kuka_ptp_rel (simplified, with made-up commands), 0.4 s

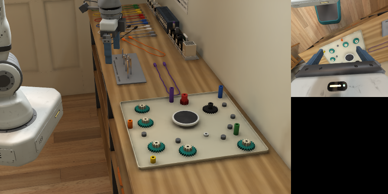R joints -31 -2 126 0 57 31, 362 178 306, 0 0 -100, 0 100 0, 110. Torso joints 580. Base. Camera 650 -1023 837, -13 86 -49, 99 14 -1

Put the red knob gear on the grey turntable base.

PTP_REL {A1 -0.14, A2 -0.07, A3 0.02, A4 0.00, A5 0.05, A6 0.14}
SET_base({forward 18.0, left 0.9, turn_left 7.20})
